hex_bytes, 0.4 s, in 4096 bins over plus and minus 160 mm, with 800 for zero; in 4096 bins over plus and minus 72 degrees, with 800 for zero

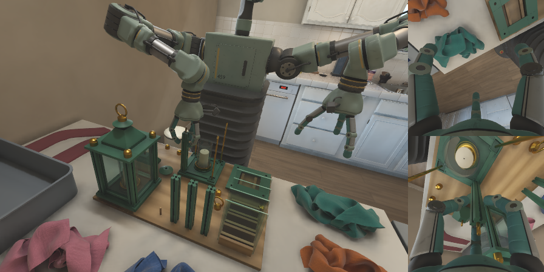R -28 365 594, -4 100 -4, -37 -5 -93, 34, tips 0 -23 146, 21 12 146, -23 14 147. L 401 268 517, 0 100 0, -93 0 36, 142, tips 0 82 147, 71 -41 147, -71 -41 147. Base. Camera 530, 5 50 87, 100 -9 0

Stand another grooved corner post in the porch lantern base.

80480676A800800800C158007F780E8008008008257F1800800800800800800800000800800800800800800800800800800800800
